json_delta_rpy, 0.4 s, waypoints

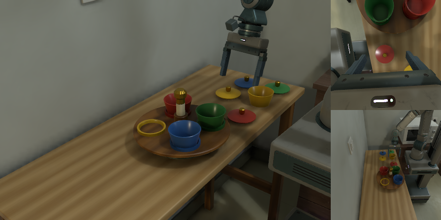R 346 107 144, 1 29 -96, 100 0 1, 102. Camera -190 932 574, 63 -61 -48, -71 -70 -5

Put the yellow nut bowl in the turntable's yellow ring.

{"arm": {"position": {"x": 0.9, "y": -92.6, "z": -42.3}, "rotation": {"roll": -0.4, "pitch": -0.1, "yaw": -8.0}}}
